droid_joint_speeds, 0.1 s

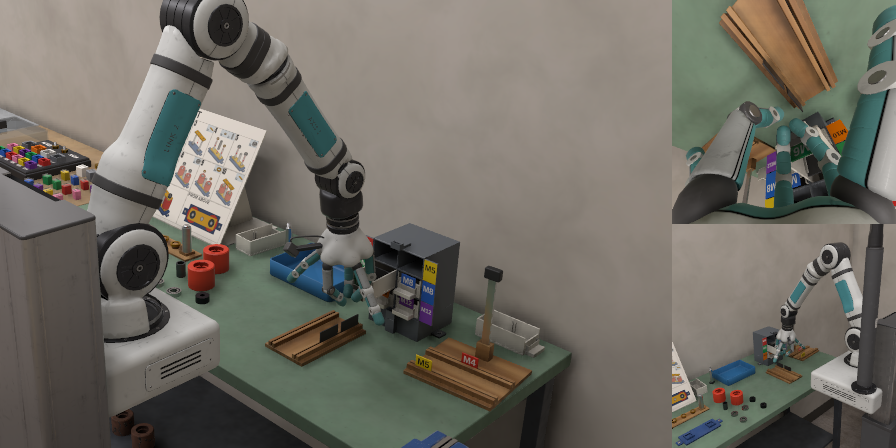R joints 4 20 121 1 30 -4, 538 -30 103, 15 0 -99, 99 -1 15, 13, tips 0 -14 146, 112 -36 129, 9 12 146, -9 12 147, -113 -37 129. Torso joints 710. Base. Camera -561 -976 852, 69 62 -38, 68 -73 4

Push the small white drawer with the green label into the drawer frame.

[0.01, 0.08, -0.07, 0.14, -0.30, -0.15, 0.92, 0.000, 0.000, 0.000, 0.000, 0.000, 0.000, 0.000, 0.000, 0.000, 0.000, 0.000, 0.000, 0.000, 0.000, 0.000, 0.000, 0.000, 0.000, 0.00]
